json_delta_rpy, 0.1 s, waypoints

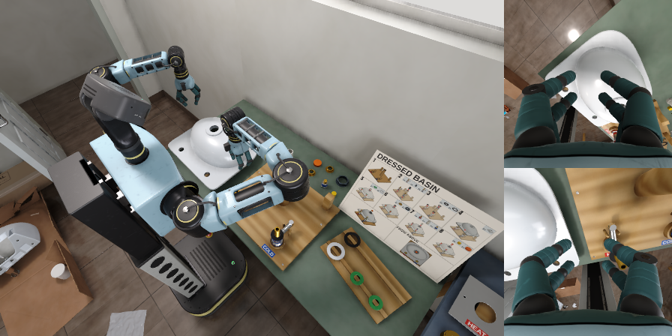R 363 -49 214, 0 0 -100, -22 -97 0, 44, tips 19 -30 131, 19 30 131, -19 30 131, -19 -30 131. L 412 372 248, 0 0 -100, 81 -59 0, 33, tips 19 25 131, 19 -25 131, -19 -25 131, -19 25 131. Base. Camera 28 -578 1013, 35 47 -81, 74 -67 -7

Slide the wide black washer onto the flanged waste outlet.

{"right": {"position": {"x": -0.5, "y": -0.9, "z": 0.0}, "rotation": {"roll": 0.2, "pitch": 0.6, "yaw": 0.0}, "thumb": {"thumb_x": 0.0, "thumb_y": -0.7, "thumb_z": 0.0}, "index": {"index_x": 0.0, "index_y": -0.1, "index_z": 0.0}, "middle": {"middle_x": 0.0, "middle_y": 0.3, "middle_z": 0.0}, "ring": {"ring_x": 0.0, "ring_y": -0.3, "ring_z": 0.0}}, "left": {"position": {"x": -0.4, "y": -0.8, "z": 0.4}, "rotation": {"roll": 0.0, "pitch": 0.2, "yaw": -0.4}, "thumb": {"thumb_x": 0.0, "thumb_y": 0.2, "thumb_z": 0.0}, "index": {"index_x": 0.0, "index_y": -0.8, "index_z": 0.0}, "middle": {"middle_x": 0.0, "middle_y": 0.1, "middle_z": 0.0}, "ring": {"ring_x": 0.0, "ring_y": 0.4, "ring_z": 0.1}}, "base": {"forward": 5.7, "left": 20.6, "turn_left": 0.0}}
